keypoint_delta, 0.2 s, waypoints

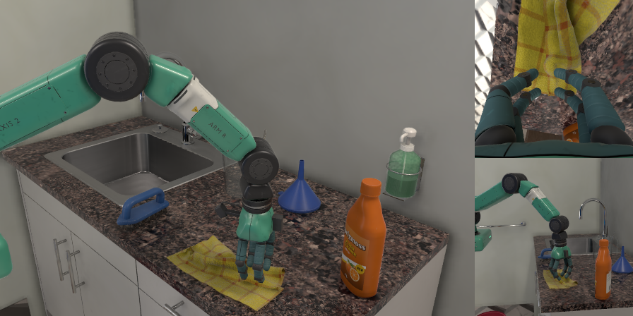R 45 589 795, 2 100 5, 34 -6 94, 24, tips 18 -31 147, 18 8 147, -18 8 147, -18 -31 146. Camera 636, 0 39 92, 100 -1 0

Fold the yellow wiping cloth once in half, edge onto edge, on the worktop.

R498514500499499496501499505t500500500i500500500m500500500r500500500
